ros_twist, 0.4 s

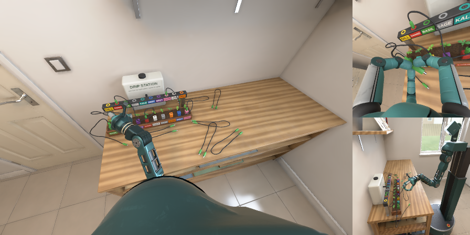R 575 189 212, 80 37 -47, -20 -58 -79, 7, tips 0 -8 134, 12 7 138, -12 7 138. Base. Camera 104 -19 708, 62 -15 -77, -24 -97 0

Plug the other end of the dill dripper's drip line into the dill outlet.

twist: {linear: {x: 0.104, y: 0.116, z: 0.058}, angular: {x: 0.54, y: -0.16, z: -0.14}}
gripper: {position: 0.000}
thumb: {thumb_x: 0.000, thumb_y: -0.005, thumb_z: 0.003}
index: {index_x: 0.003, index_y: 0.000, index_z: 0.005}
middle: {middle_x: -0.005, middle_y: 0.002, middle_z: 0.003}
cmd_vel: {linear: {x: 0.000, y: 0.000}, angular: {z: 0.000}}
